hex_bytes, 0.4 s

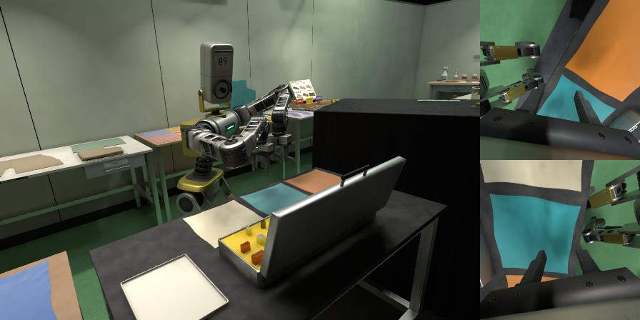R 67 429 1174, 0 100 0, -80 0 59, 55. L 168 430 1310, 0 100 0, 81 0 -59, 57. Base. Camera 557, -2 31 95, 100 6 0

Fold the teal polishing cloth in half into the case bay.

8008008008008008007FD8008008008008008007B7A3A8007F4
